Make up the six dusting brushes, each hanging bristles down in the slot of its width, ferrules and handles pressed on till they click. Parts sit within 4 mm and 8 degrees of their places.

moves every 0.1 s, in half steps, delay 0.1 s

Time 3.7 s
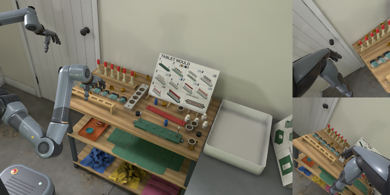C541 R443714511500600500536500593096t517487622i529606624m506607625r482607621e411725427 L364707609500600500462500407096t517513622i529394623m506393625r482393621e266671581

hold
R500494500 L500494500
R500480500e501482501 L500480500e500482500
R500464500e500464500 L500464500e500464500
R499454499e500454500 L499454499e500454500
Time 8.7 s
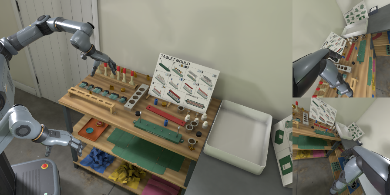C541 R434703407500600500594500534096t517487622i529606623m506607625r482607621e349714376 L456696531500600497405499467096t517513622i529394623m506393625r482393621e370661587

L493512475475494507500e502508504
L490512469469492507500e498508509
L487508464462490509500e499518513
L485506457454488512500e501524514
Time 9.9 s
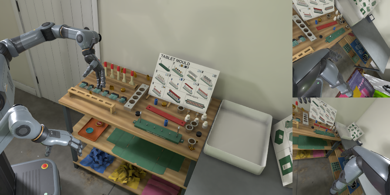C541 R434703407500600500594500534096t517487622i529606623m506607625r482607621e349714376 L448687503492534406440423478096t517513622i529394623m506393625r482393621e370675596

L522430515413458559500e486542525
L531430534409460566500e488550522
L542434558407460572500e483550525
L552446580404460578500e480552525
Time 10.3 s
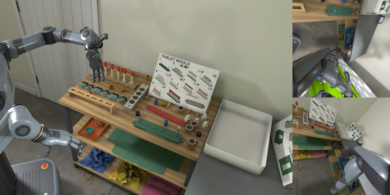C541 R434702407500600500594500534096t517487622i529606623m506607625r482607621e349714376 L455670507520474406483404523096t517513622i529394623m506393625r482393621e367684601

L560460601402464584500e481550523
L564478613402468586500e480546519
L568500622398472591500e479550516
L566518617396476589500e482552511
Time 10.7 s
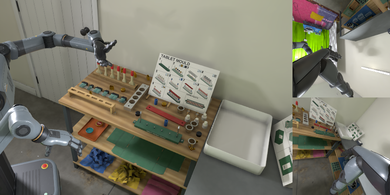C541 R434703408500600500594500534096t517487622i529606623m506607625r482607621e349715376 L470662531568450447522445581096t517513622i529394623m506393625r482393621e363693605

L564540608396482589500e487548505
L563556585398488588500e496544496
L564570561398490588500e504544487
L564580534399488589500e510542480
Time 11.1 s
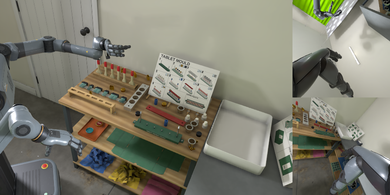C541 R434703408500600500594500534096t517487622i529606623m506607625r482607621e349714376 L483670551596477481524521595096t517513622i529394623m506393625r482393621e361702606

L555584517412486587500e515534478
L536584514433484582500
L517576526451482574500e504522490
L498568541465482568500e494514500
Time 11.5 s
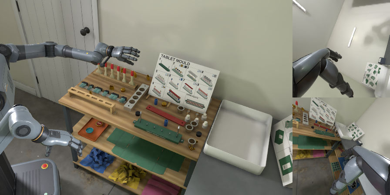C541 R434703407500600500594500534096t517487622i529606623m506607625r482607621e349715376 L496692557591539487475577558096t517513622i529394623m506393625r482393621e363709603

L480564552473484565500e489512506
L463560555479486562500e484512512
L451556556480490560500e482508514
L440552556483492557500e477506517
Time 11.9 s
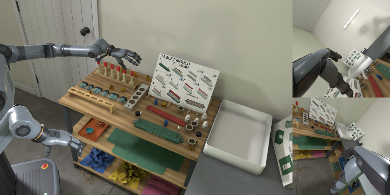C541 R434703408500600500594500534096t517487622i529606623m506607625r482607621e349714376 L490707568565574485435565539096t517513622i529394623m506393625r482393621e360712604

L430546555484492556500e477506517
L422544556483492555500e474510517
L418542557481494550500e471512517
L412538560481496548500e468512517
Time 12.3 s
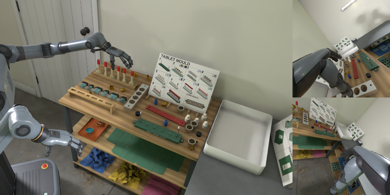C541 R434703407500600500594500534096t517487622i529606623m506607625r482607621e349714376 L476716579536591478414541530096t517513622i529394623m506393625r482393621e355714607

L407534564479496543500e464514519
L402530568478496542500e458514519
L402528568479496538500e458516516
L405524568479496532500e457516515
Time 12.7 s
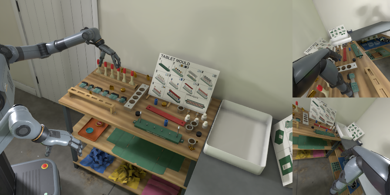C541 R434703407500600500594500534096t517487622i529606623m506607625r482607621e349714376 L455724592507593465404515522096t517513622i529394623m506393625r482393621e347718612

L412520560480496528500e458514513
L419516556483496525500e462510512
L430510547487496520500e466508510
L439508539488498516500e472506507
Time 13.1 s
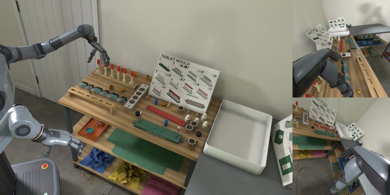C541 R434703408500600500594500534096t517487622i529606623m506607625r482607621e349714376 L434728606488586451402496518096t517513622i529394623m506393625r482393621e337721615

L450506530491498513500e478504507
L463504523493498510500e483502504
L474502514496500507500
L485500508
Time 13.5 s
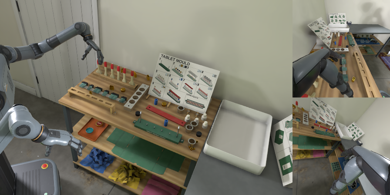C541 R434703408500600500594500534096t517487622i529606623m506607625r482607621e349714376 L424729612481581445402489517096t517513622i529394623m506393625r482393621e332722616

L494500503499500501500
hold
hold
Lm500501500
Lm500515500r501508501
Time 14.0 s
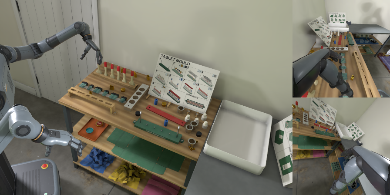C541 R434703408500600500594500534096t517487622i529606623m506607625r482607621e349714376 L422729613480581444402488517096t517513622i529394623m506393625r482393621e331722616

Lm500547486r503537497
Li500501500m500555466r505562472
Lm500542454r504553452
Lm500518465r502528455
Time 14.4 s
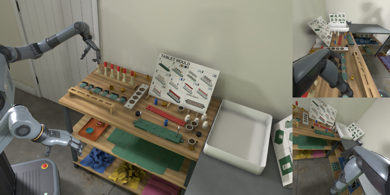C541 R434703407500600500594500534096t517487622i529606623m506607625r482607621e349714376 L422729613480581444402488517076t517513622i529395624m506446601r487446606e331722616

Lr500506475
hold
Lr500500495
L500512500t500495502i499510502
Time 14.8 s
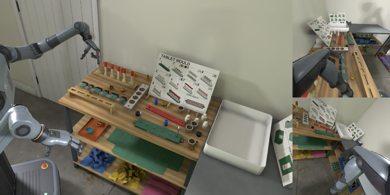C541 R434703408500600500594500534096t517487622i529606623m506607625r482607621e349714376 L422729613480581444402488517071t517513622i529395623m506456576r487460570e331722616

L500534500t500489502i498516502
L501562499500500497500i499515501
L503588500t500490500i499511499
L501608501t500489500i499510500
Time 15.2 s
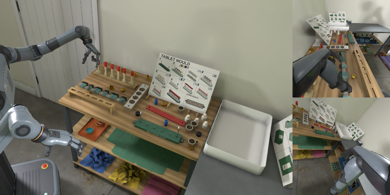C541 R434703407500600500594500534096t517487622i529606623m506607625r482607621e349714376 L423739612481581444402489518052t517503624i527411625m506456575r487460567e330725615

L500616500t500489500i499512500
L500618500t500488500i499512500
L500612500t500490500i500505500
L500596500t500491500i500503500
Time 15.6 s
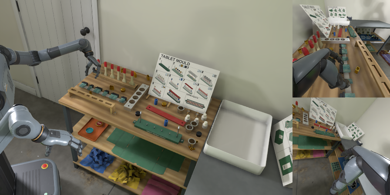C541 R434703408500600500594500534096t517487622i529606623m506607625r482607621e349714376 L423760613481581444402489518034t517491624i526424625m506456575r487460567e328733611

L500570500t500501500i500504500m500500499r500499499
L500542500t501488498i499518496m500500497r500500498
Lt500499500i500501500m500500499r500500499
L500502500t500498500i500498500m500500501
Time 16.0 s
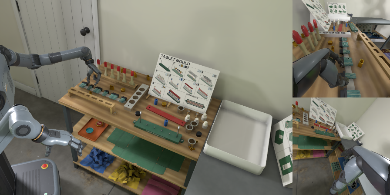C541 R434703408500600500594500534096t517487622i529606623m506607625r482607621e349714376 L423777613481581444402490517018t518480623i525436623m506456574r487460566e328737608

Lt499501501i501491502r500500501
L500500500
hold
Li500499500
hold
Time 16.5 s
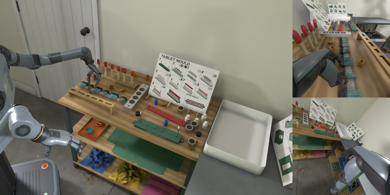C541 R434703408500600500594500534096t517487622i529606623m506607625r482607621e349714376 L423777613482581444402490517022t517481624i526428625m506456575r487460567e328737608

L500500500500502500500
hold
hold
L493494507503498500500t500495500i500503500
L488494513503496500500t500493500i499506500
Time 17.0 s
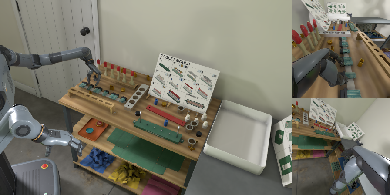C541 R434703408500600500594500534096t517487622i529606623m506607625r482607621e349714376 L423777613481581445402490518022t517480624i526427625m506456575r487460567e329737608

L489510512
L494528503t500494500i499506500
L500530500t500495500i499506500
L501522499t500494500i499506500
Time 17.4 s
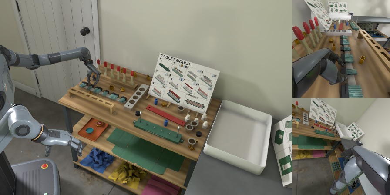C541 R434703408500600500594500534096t517487622i529606623m506607625r482607621e349714376 L422780615482582445402489516011t517472624i525434625m506456575r487460567e327738608

L500512500t500498499i500502499
Lt501491497i499508497m500500498r500500499
Lt502487496i499513496m500500497r500500497
Lt501490497i499511497
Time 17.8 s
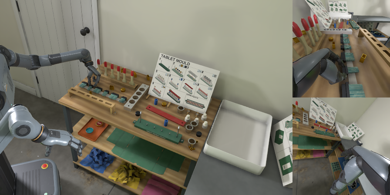C541 R434703407500600500594500534096t517487622i529606623m506607625r482607621e349714376 L422782615482582445402489516006t516469623i525437625m506456574r487460566e327738607

Lt501493499i499508498m500500497r500500497
Lm500500497r500500497
Lm500500497r500500497
L500496500m500500497r500500497
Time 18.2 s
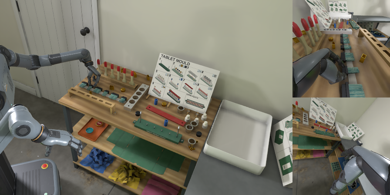C541 R434703407500600500594500534096t517487622i529606623m506607625r482607621e349714376 L422782615482582445402489516005t516469624i525438625m506456570r487460562e327738607

L500478500
L500454497503500497500m500500497r500499498
L502426486514498494500
L500412470525498490500
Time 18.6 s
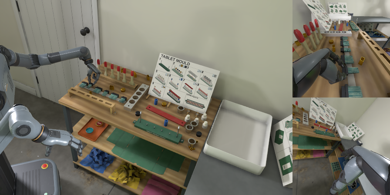C541 R434703408500600500594500534096t517487622i529606623m506607625r482607621e349714376 L422775614483583447402490516005t516469624i525438625m506456567r487459559e326738608

L498424455536500484500t502491497i499509497m500499498r500499498
L499448442546500480500t503489497i499510497m500499498
L500462435550500478500t503488496i499512496m500499498
L500466435551500477500t503487496i499513495r500499499
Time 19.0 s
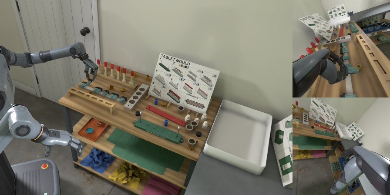C541 R434703407500600500594500534096t517487622i529606623m506607625r482607621e349714376 L422761605495596474401499513005t516468623i525438625m506455564r487458557e316737611

L500468435551500477500t503485496i499515495
L500468435550500478500i499515494
L500470435550502478500t504485495
L500470435551502477500
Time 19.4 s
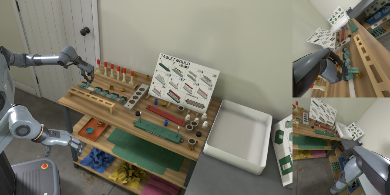C541 R434703407500600500594500534096t517487622i529606623m506607625r482607621e349714376 L422754592513599511402511515005t515468623i525439625m506455564r486457557e310738610

L500472438551500477500
L500470438551500477500
L500472438551500477500
L500476438550498475500
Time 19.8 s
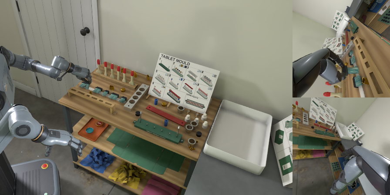C541 R434703407500600500594500534096t517487622i529606623m506607625r482607621e349714376 L422748581527587542404521520005t515468623i525439624m506455564r486457557e312741608

L500492443547498478500
L501510452543500483500
L502528472528500487500
L500540489
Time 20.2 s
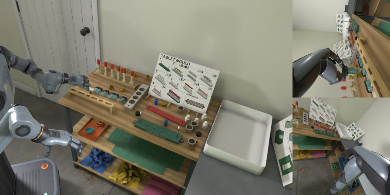C541 R434703407500600500594500534096t517487622i529606623m506607625r482607621e349714376 L422746570539562568408528527005t515468623i525439624m506455564r486457557e319745604

L500530500503500500500
hold
L500500500
hold
L500502500
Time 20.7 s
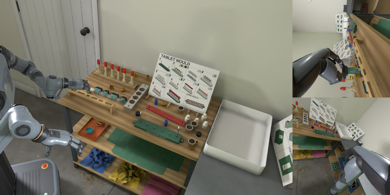C541 R434703407500600500594500534096t517487622i529606623m506607625r482607621e349714376 L423751569541558571409529529005t515468623i525439624m506455564r486457557e318746602

L499510501501500501500e500496506
L496518502503500503500
L496516502
L497512500
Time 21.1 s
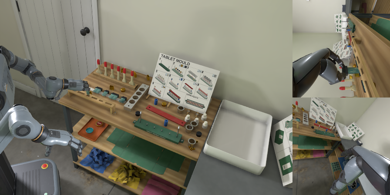C541 R434703408500600500594500534096t517487622i529606623m506607625r482607621e349714376 L422754569540557572408527529005t515468623i525439624m506455564r486457557e318746603

L500510500
L500512500
L500514500
L500516500
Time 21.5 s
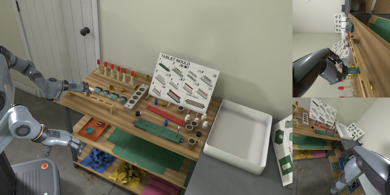C541 R434703407500600500594500534096t517487622i529606623m506607625r482607621e349714376 L422756569540557572408528529005t515468623i525439624m506455564r486457557e317746603

hold
L500504500
hold
Lt505484496
L500502500
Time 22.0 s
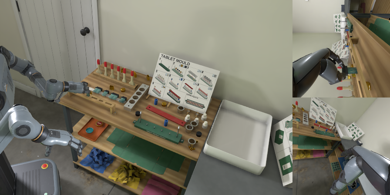C541 R434703407500600500594500534096t517487622i529606623m506607625r482607621e349714376 L422758569540557572408528529005t515468623i525439624m506455564r486457557e316747602

L500514500
L499528499
L499532499
L500530500
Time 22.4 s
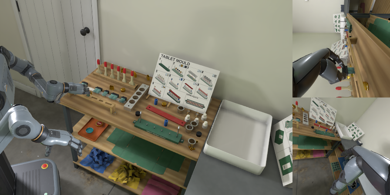C541 R434703407500600500594500534096t517487622i529606623m506607625r482607621e349714376 L422760569540557572408527529005t516468624i525439624m506455564r486457557e316747602

L500520500
L499512501
L499506501
hold
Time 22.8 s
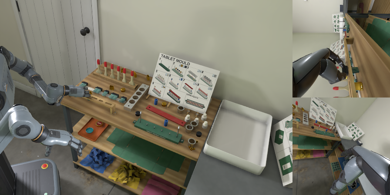C541 R434703408500600500594500534096t517487622i529606623m506607625r482607621e349714376 L422765569540557572408528529005t516468624i525439624m506455564r486457557e315748601

hold
L501502501
Lt504489496i499512496
Lt502496499i500504499
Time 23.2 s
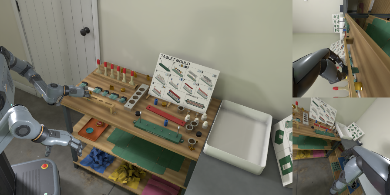C541 R434703407500600500594500534096t517487622i529606623m506607625r482607621e349714376 L422766569540557572408528529005t516468624i525438625m506455564r486457557e314748601

Lt500501500i500499500
Lt500501500i500499500
Lt500502500i500498500
Lt501502500i500498500
Lt501507500i500494500m500500502r500501502
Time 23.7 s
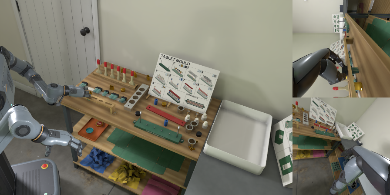C541 R434703407500600500594500534096t517487622i529606623m506607625r482607621e349714376 L422766569540557572408527529008t515470623i525436625m506455564r486457557e315748601

Lt502514500i501489500m500501505r500501505
Lt502517500i501490500m500502507r500501505
Lt501509500m500501507r500501506
Lt500502500m500500506r500501505
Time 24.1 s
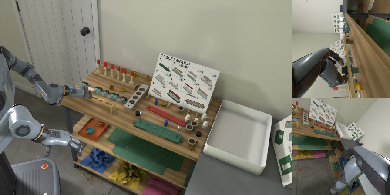C541 R434703408500600500594500534096t517487622i529606623m506607625r482607621e349714376 L422766569540557572408527529021t516479624i526428625m506456567r487458560e314748601

Lt500498500r500501504
hold
Lm500500501r500500501
hold
L500498500
L500492500
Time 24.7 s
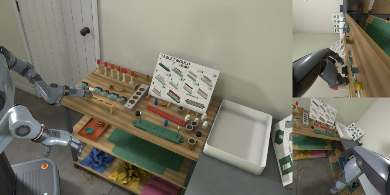C541 R434703408500600500594500534096t517487622i529606623m506607625r482607621e349714376 L422766569540557572408527529027t517483623i526424625m506456575r487460566e314748601

L501472501499500501500
L506454508494500503500e513488512
L522460529476500511500e515478522
L540476551458502519500
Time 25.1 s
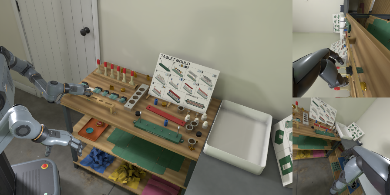C541 R434703408500600500594500534096t517487622i529606623m506607625r482607621e349714376 L422762569539558571408527529027t517483623i526424625m506456575r487460566e316747602

L549496562449502523500
L554508566447504525500
L554516566446504526500
L555516567444502525500
